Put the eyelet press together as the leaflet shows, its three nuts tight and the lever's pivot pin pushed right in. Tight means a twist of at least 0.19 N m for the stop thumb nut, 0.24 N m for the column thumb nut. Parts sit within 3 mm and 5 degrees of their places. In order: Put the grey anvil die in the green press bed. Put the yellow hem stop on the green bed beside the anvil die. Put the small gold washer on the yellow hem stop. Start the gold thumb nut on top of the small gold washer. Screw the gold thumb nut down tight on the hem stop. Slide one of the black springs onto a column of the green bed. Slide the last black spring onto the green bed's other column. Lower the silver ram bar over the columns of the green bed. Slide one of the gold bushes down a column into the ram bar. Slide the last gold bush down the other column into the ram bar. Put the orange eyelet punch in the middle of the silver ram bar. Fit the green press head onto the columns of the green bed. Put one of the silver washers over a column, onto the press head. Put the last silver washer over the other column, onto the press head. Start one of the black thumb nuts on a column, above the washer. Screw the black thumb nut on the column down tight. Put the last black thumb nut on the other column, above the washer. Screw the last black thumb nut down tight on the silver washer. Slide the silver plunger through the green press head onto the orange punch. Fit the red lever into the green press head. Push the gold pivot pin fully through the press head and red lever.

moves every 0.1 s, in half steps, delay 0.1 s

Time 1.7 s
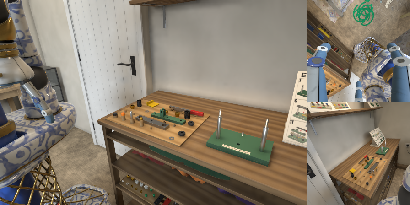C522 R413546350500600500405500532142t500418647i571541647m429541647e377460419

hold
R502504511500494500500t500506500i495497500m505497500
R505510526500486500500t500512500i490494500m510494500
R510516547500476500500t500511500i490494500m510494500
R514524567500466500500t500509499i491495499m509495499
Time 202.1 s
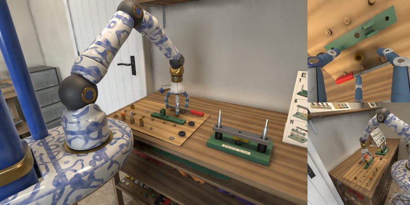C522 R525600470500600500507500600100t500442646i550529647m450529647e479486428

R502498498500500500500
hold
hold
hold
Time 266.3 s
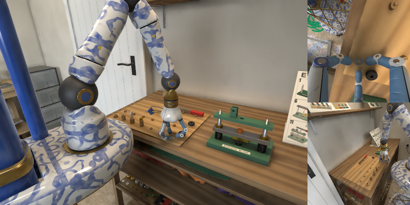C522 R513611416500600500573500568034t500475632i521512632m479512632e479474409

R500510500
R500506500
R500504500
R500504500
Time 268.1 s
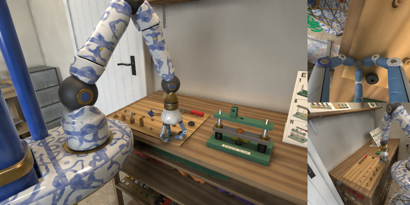C522 R513613416500600500573500569023t500480632i517510632m483510632e481476409

Rt500504500i496498500m504498500
Rt500504500i496498500m504498500
Rt500499500i499500500m501500500
Rt500501498i497498497m503498497
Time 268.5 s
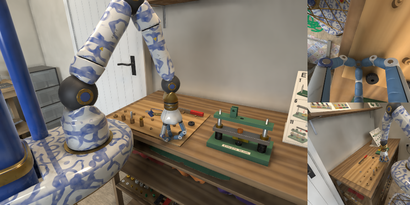C522 R513613416500600500573500569017t500483633i514508633m486509633e481476409

R500502500t500502497i495497496m505497496
Rt500503498
Rm504498498
hold
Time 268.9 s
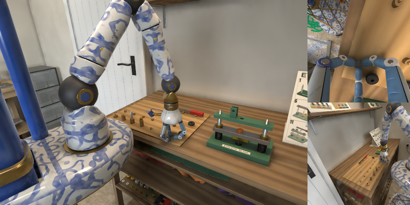C522 R513613416500600500573500569018t500482632i514508632m486508632e482476409

hold
R500502500
hold
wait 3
R500492500
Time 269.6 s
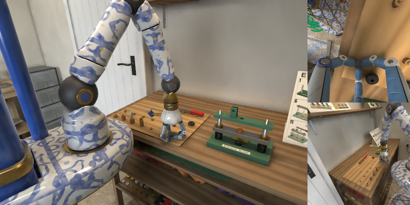C522 R513613416500600500573500569018t500482632i514508632m486508632e482476409

R500484500
R500474498
R505464497500498500500
R515448497500492500500
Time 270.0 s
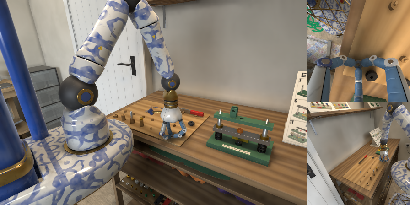C522 R513609416500600500573500569018t500482632i514508632m486508632e477473408

R529434496500488500500
R547430490500482500500
R562430487498474500500
R570430487498470500500
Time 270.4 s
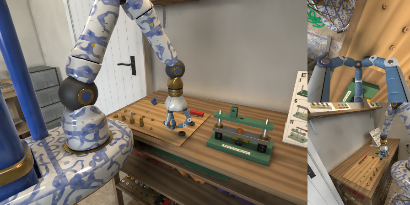C522 R521595415500600501564500577018t500482632i514508632m486508632e472468402

R572430487500470500500
R571432485500470500500
R573434485500470500500i496498498m505497497
R577440486500468500500
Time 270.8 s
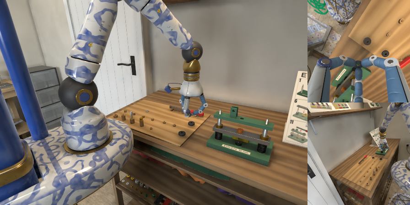C522 R534581412500600500548500588018t500482632i514508632m486508632e473467398

R581454485498466498500
R581478485498466498500
R575498486500470500500
R558512488500476500500
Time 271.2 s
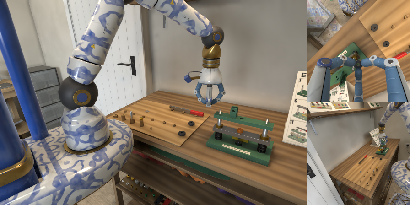C522 R554571408500600500522500598018t500482632i514508632m486508632e484472397

R539514492500484498500
R519508496500492498500
hold
R502500500500500498500
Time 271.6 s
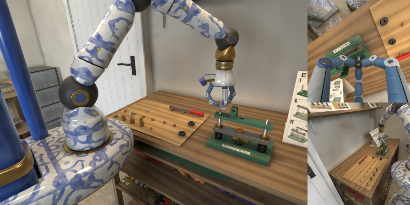C522 R561574407500600500512500599018t500482632i514508632m486508632e488475397

hold
hold
R498504500
R498508502
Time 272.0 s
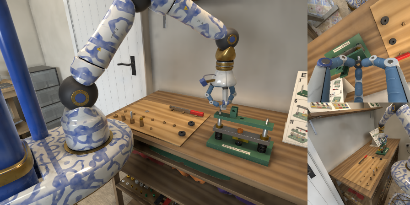C522 R561574407500600500512500599018t500482632i514508632m486508632e488475397

R500510502
R500510502
R500508500
R500506500
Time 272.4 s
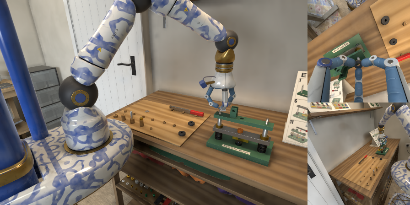C522 R561576407500600500512500599018t500482632i514508632m486508632e489476397

R498508500
R498510500
R500510500
R500510500
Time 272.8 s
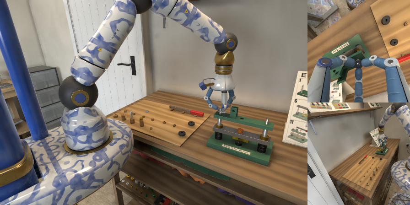C522 R561578407500600500512500599018t500482632i514508632m486508632e490476397

R500510500
R500510500
R500508500
R500508500
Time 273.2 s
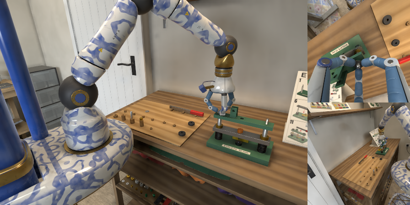C522 R561580407500600500512500599018t500482632i514508632m486508632e490477397

R500506500t500502499i496497497
R500506500
hold
R500500500
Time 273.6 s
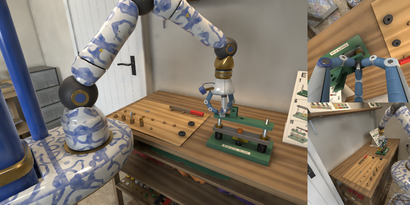C522 R561581407500600500512500599018t500482632i514507632m486508632e491477398

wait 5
Rt500502499i497498498m504498497
Rt500501500i499499499m502499499
Rt500499500i501500500m499500500
Ri501501500m499501500
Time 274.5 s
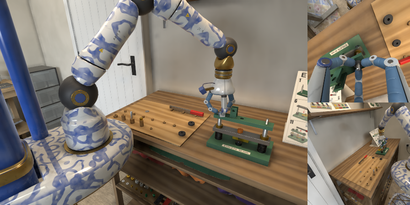C522 R561581407500600500512500599018t500482632i514507632m486508632e491477398

Rt500497500i502501500m498501500
Rt500497500i503502500m497502500
Rt500494500i506504500m494503500
Rt500493500m495503500
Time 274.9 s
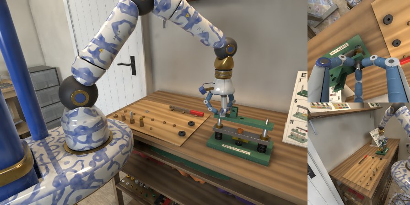C522 R561581407500600500512500599023t500479632i516509632m483509632e491477398

Rt500494501
Rt500499501
hold
hold
R500498500
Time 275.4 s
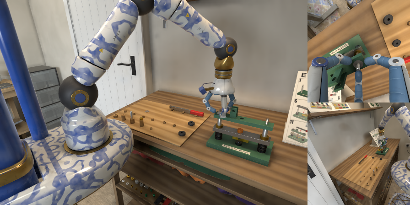C522 R561581407500600500512500599033t500474633i521512632m479512632e491477398

R500484500
R498468502t500501500
R487456512
R476458526
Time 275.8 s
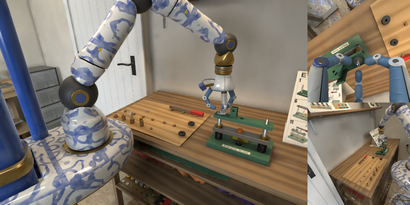C522 R560575408501600500512500599033t500475633i521512632m479512632e488475397

R457484546
R443516563
R435532572
R433532572
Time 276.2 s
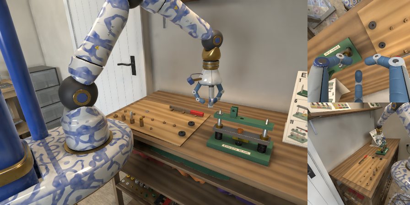C522 R550576419501600500512500599032t500475633i521512632m479512632e482472399

R433532572
R433532572
R433532572502498502500
R434532570
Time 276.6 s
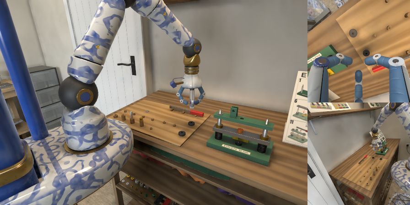C522 R533584437500600500511500599032t500475633i521512632m479512632e476471407

R434532570
R433530572500500500500
R433530572
R433532572
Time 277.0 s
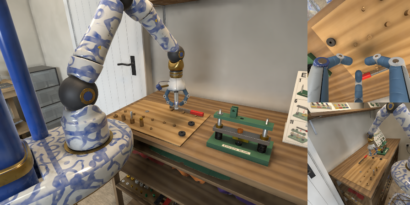C522 R519591452500600500511500599032t500475633i521512632m479512632e472473414

R434532570e476516546
R433530572
R433532572
R434532570
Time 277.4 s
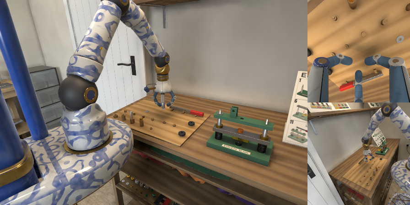C522 R506597466500600500511500599032t500475633i521512632m479512632e468476422

R434532570502498500500
R434532570
R439528565
R447524556
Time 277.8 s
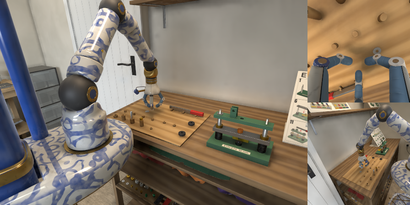C522 R491604481500600500510500599032t500475633i521512632m479512632e462482432

R460520543
R471514531
R484506517
hold
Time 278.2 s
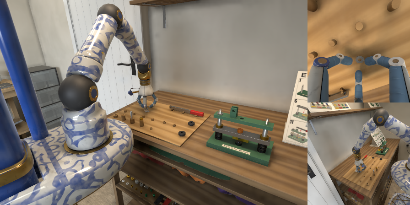C522 R483608490500600500510500599032t500475633i521512632m479512632e458487439

hold
R502500498500500502500
hold
R500500500
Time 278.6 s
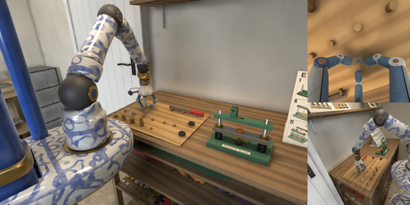C522 R483608490500600500510500599032t500475633i521512632m479512632e458487439

hold
R500504500
R502508500
R502510500
R502510500
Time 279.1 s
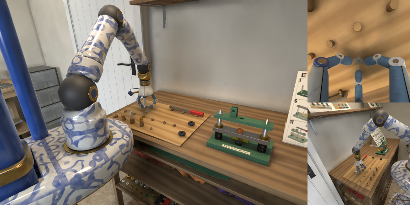C522 R483609490500600500510500599032t500475633i521512632m479512632e458488440

R502510500500500498500
R502510500
R500510500
R500510500
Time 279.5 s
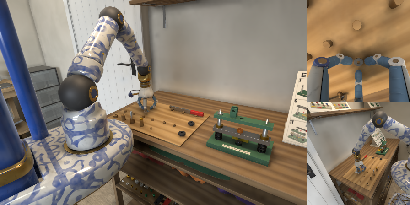C522 R483611491500600500510500599032t500475633i521512632m479512632e458489440

R500506500
R500504500
R500504498
R500504498
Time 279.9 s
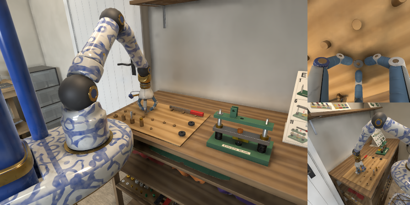C522 R483613491500600500510500599032t500475633i521512632m479512632e459491441

R500500500
Ri500501501
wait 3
Ri501501500
Ri500500501
Rt500505500i496498500m504498500
hold
Ri495497500
Rt500503500i496497500m504498500
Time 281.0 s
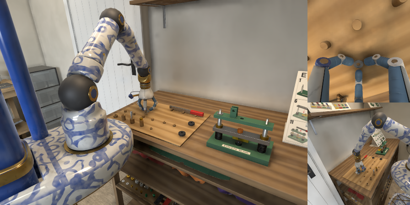C522 R483613491500600500510500599025t500480632i518510632m482510632e459490441

R500502500t500503500i496498500
Rt500503500i496498500m504498500
Rt500504500i496498500m504498500
Rt500501500i498499500m501499500
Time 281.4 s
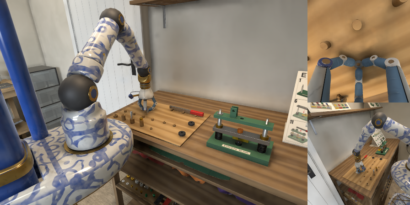C522 R483613490500600500510500599018t500483633i514508633m486508633e459490441

Rt500501499i497498498m502498498
R500502500t500502497i495497496m504497496
hold
Rt500503498m504498497
hold
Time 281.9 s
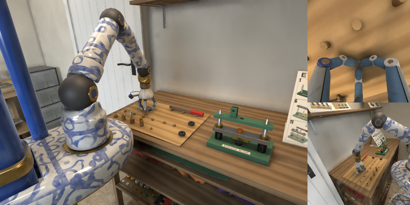C522 R483613491500600500510500599018t500482632i514508632m485508632e459491441

hold
R500502500
hold
hold
R500492500
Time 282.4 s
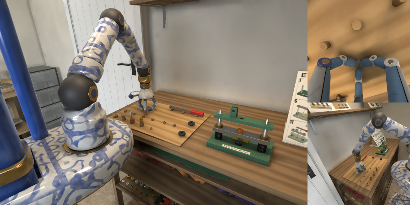C522 R483613491500600500510500599018t500482632i514508632m485508632e459491441

R500484498
R503472497
R508462493
R523450480500496500500
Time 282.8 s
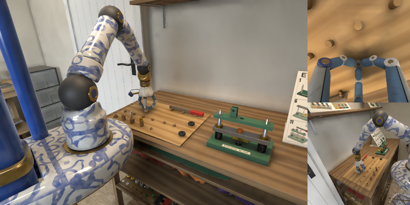C522 R484608490500600500510500599018t500482632i514508632m485508632e458487438

R539444463500494500500
R555452444500492500500
R567462435500492500500
R572466432500492502500
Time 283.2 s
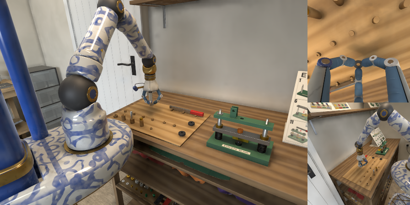C522 R495597479501600501505499600018t500482632i514508632m485508632e463479428

R571466429498490502500
R571466429498490500500
R573466430498490500500
R573468430498490500500
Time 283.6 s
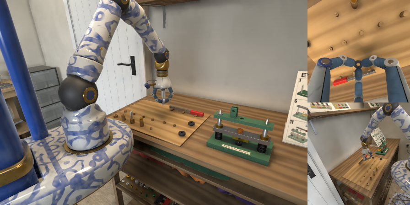C522 R511590463500600501497499600018t500482632i514508632m485508632e469474418

R571468429500490500500
R571466429500490500500
R573466430498492500500
R573466430498492498500
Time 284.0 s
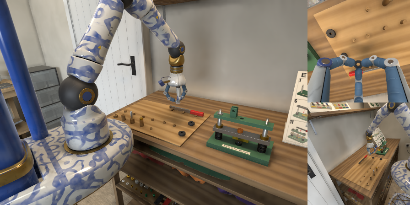C522 R527582448500600501490499599018t500482632i514508632m485508632e475471409

R573466430500490498500e516498473
R571466429500490500500e520500476
R572468432498492500500
R573468430498492500500
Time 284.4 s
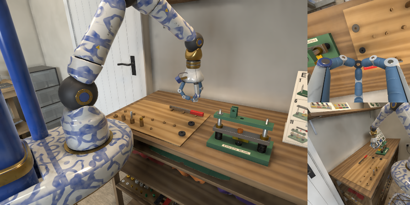C522 R543575432500600500483500598018t500482632i514508632m485508632e479471402

R571468429500490500500
R571466429500490498500
R573468430500490498500
R573472430500490500500
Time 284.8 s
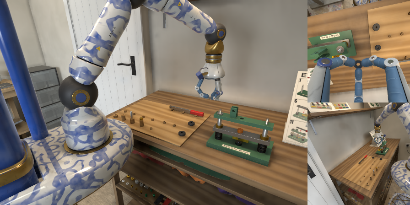C522 R559568417500600501475499597018t500482632i514508632m485508632e486474396

R573476428498490500500
R573486428498492498500
R573496428500492498500
R573510426500490498500
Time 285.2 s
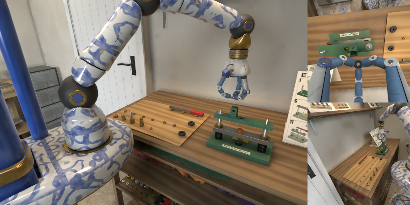C522 R575564401500600500468499595018t500482632i514508632m485508632e497481391

R573522428500490498500
R565532436500492498500
R555536446498494498500
R541530460498494498500
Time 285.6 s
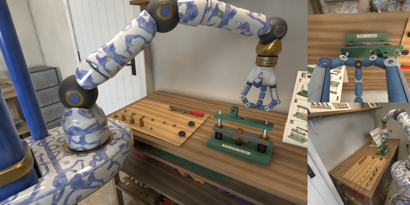C522 R588569388500600501463499593018t500482632i514508632m485508632e507490385

R528522473
R515512487
hold
hold
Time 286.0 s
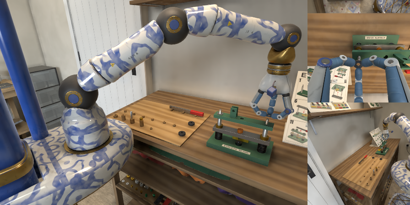C522 R593574383500600500461500592018t500482632i514508632m485508632e513499382

hold
hold
R498504500
R498508502
R498510502
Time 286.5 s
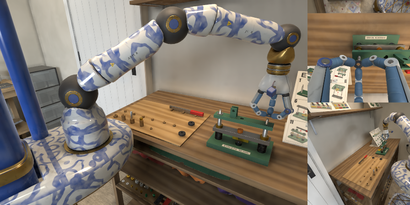C522 R593574383500600500461500592018t500482632i514508632m485508632e512498382

R498510502
R498508500
R498508500
R500508500
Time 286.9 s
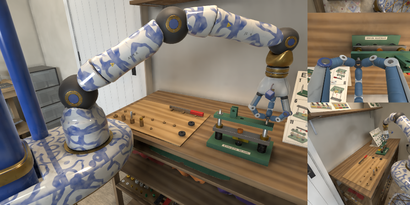C522 R593576383500600500461500592018t500482632i514508632m485508632e512498382

R500508500i496497498m505499498
R500510500
R500510500
R500510500
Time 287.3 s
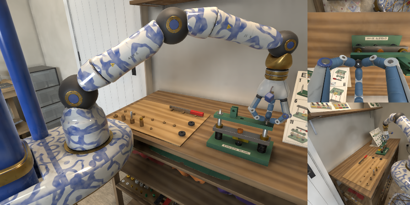C522 R593578383500600500461500592018t500482632i515507633m486509632e513499382

R500510500
R500510500
R500508500
R500506500
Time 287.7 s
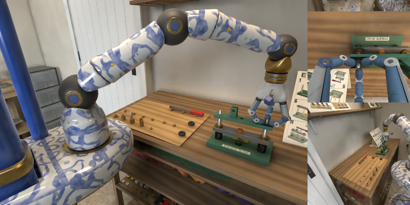C522 R593580383500600500461500592018t500482632i515507633m486509632e513499382

R498506500t500502499i494498496m504497497
hold
R500498500
hold
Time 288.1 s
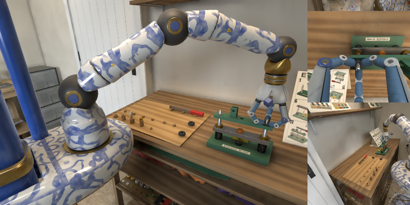C522 R592581383500600500461500592018t500482632i514507632m486508632e513499382

hold
R500500500
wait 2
Rt500502499i497499498m503499498
Rt500501500i499500500m501500500
Rt500499500i501500500m499500500
Rt500498500i501501500m498501500
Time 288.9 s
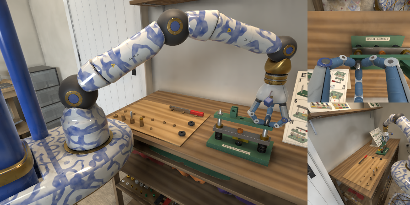C522 R593581384500600500461500592018t500482632i514507632m486508632e513500382

Rt500497500i502501500
Rt500494500i507504500m494504500
Ri506504500
hold
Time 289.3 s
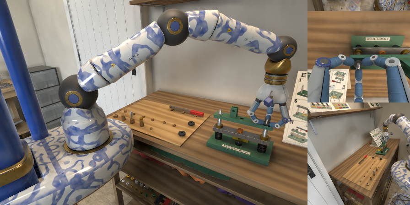C522 R593581384500600500461500592027t500477632i518510632m482511632e513500382

hold
hold
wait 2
R500496500
R500486500
